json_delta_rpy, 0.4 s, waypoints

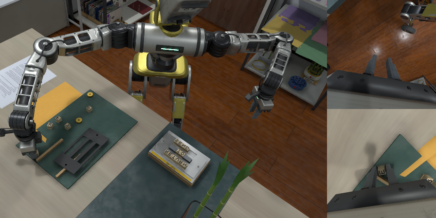R 474 -517 28, 0 0 -100, -97 -25 0, 26. L 280 399 120, 0 0 -100, -99 -14 0, 28. Base. Camera 1073 -147 1075, -63 11 -77, 2 99 13

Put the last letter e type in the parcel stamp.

{"right": {"position": {"x": 0.1, "y": 0.0, "z": 0.0}, "rotation": {"roll": 0.0, "pitch": -0.1, "yaw": 0.0}, "grip": 0.12}, "left": {"position": {"x": -0.1, "y": 0.1, "z": 0.0}}}
